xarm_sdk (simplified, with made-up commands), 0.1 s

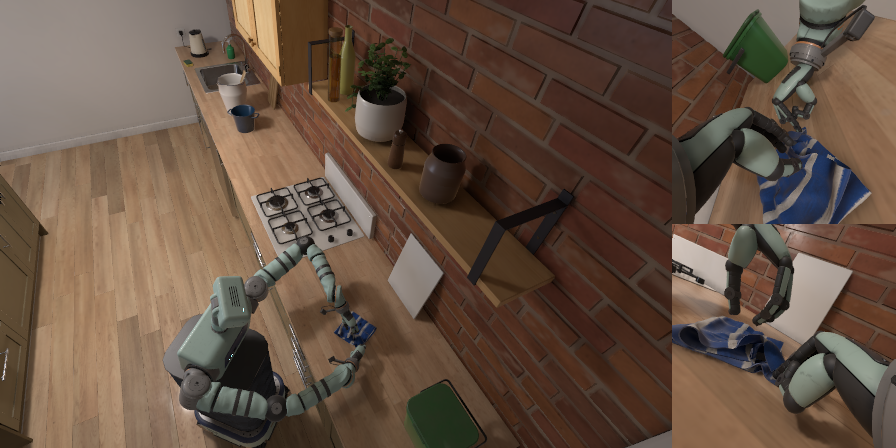R 604 215 9, -10 57 -81, 46 75 47, 0, tips 18 37 67, 14 43 105, 5 37 63. L 544 257 60, 8 -3 -100, -92 39 -9, 18, tips 13 -24 104, 18 -55 105, 4 -55 105. Camera 697 -514 1590, -21 65 -73, 94 34 3
right.set_servo_cartesian([603.8, 214.5, 8.9, 149.9, -20.0, 159.6])
right.set_gripper_position(0)
right.move_thumb(17.8, 37.1, 67.4)
right.move_index(14.0, 42.5, 105.2)
right.move_middle(5.1, 36.6, 62.5)
left.set_servo_cartesian([544.3, 257.0, 60.2, -174.9, 0.3, -113.0])
left.set_gripper_position(193)
left.move_thumb(12.8, -23.9, 104.3)
left.move_index(17.7, -54.8, 105.2)
left.move_middle(3.6, -54.9, 104.9)

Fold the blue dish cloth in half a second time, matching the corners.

right.set_servo_cartesian([603.7, 214.8, 5.8, 150.0, -20.0, 159.6])
right.move_thumb(18.5, 37.0, 67.2)
right.move_index(13.1, 43.5, 104.2)
right.move_middle(5.4, 36.9, 63.1)
left.set_servo_cartesian([542.8, 257.0, 60.6, -175.2, 0.1, -112.5])
left.set_gripper_position(194)
left.move_thumb(13.0, -23.6, 104.4)
left.move_index(17.7, -55.4, 105.0)
left.move_middle(3.6, -55.5, 105.5)
